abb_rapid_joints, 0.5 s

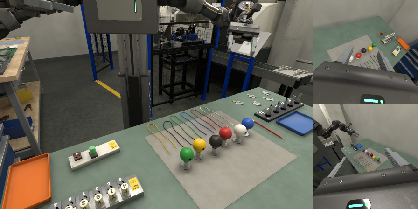R joints 54 48 -34 124 -49 21 -106, 453 -102 507, 3 98 -18, 100 -1 10, 110. L joints 128 128 -109 135 -58 -3 -90, 358 515 369, 81 -19 -55, -17 -98 9, 71. Torso joints 886. Camera 1060 259 513, -87 -7 -49, -9 100 0
T_ROB_R: MoveAbsJ [53.8,48.0,-33.7,123.6,-48.9,21.4,-105.6], vmax, fine, tool0;
T_ROB_R: g_MoveTo 110.0;
T_ROB_L: MoveAbsJ [128.2,127.8,-108.5,135.0,-58.2,-3.3,-90.0], vmax, fine, tool0;
T_ROB_L: g_MoveTo 71.0;
Set_torso [885.5];

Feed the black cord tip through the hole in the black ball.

T_ROB_R: MoveAbsJ [53.7,48.1,-33.6,123.9,-48.8,21.3,-105.6], vmax, fine, tool0;
T_ROB_L: MoveAbsJ [134.8,118.3,-135.6,135.6,-51.1,-28.4,-79.4], vmax, fine, tool0;
T_ROB_L: g_MoveTo 54.0;
Set_torso [886.7];
